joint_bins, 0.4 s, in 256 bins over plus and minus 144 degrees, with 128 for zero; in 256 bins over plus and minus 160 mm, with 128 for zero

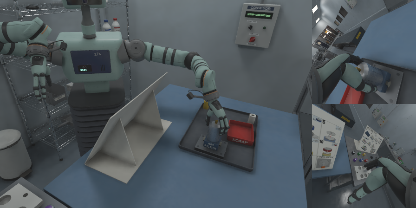R joints 110 66 -71 119 -133 104 -134, 473 -119 1133, 0 0 -100, 100 0 0, 81, tips 13 -10 103, 18 89 104, 3 89 105. L joints 41 80 -26 90 81 -80 67, 555 498 959, -1 1 -100, -91 -42 1, 59, tips 13 -3 105, 20 -75 105, 5 -75 105. Torso joints 231. Base. Camera 1164 127 1454, -85 17 -50, 19 98 2

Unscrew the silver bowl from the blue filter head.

128 128 128 128 128 128 128 255 128 128 128 128 128 128 128 128 128 128 123 135 113 156 127 68 188 128 128 128 128 128 128 128 128 128 128 128 128 128
